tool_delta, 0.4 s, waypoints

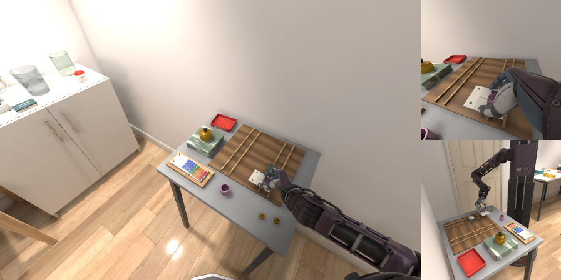R 188 549 330, -58 70 42, 58 0 81, 26, tips 13 11 105, 13 64 105, 5 37 55, -8 33 49, -18 33 44. Base. Head -10 47. Camera 1387, 0 73 69, 100 0 0

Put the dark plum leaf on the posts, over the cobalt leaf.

R567470564500499499485t500507499i500494499m500500501r500502500l500501501 B500500500
